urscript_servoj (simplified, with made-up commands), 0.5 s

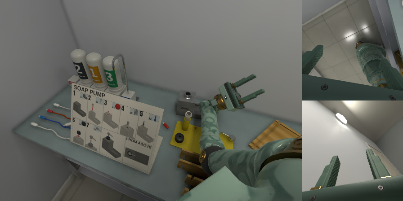R joints 22 6 47 64 -18 122 83, 278 -567 317, -42 -38 83, -90 31 -31, 52. L joints 94 62 -79 90 137 -128 75, 471 392 360, 0 0 -100, 0 -100 0, 110. Torso joints 456. Base. Camera 103 -39 655, 61 -34 -72, -49 -87 0
right: servoj([0.3919, 0.0995, 0.8151, 1.1186, -0.3093, 2.1222, 1.4567])
right: rq_move(134)
left: servoj([1.6394, 1.0753, -1.3747, 1.5767, 2.3839, -2.2381, 1.3046])
left: rq_move(0)
set_torso([0.456])
set_base([0.000, 0.000, 0.0000])

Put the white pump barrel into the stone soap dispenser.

right: servoj([0.1265, 0.3166, 0.7687, 1.0696, -1.0711, 2.2391, 1.0719])
set_base([0.000, 0.000, 0.0006])
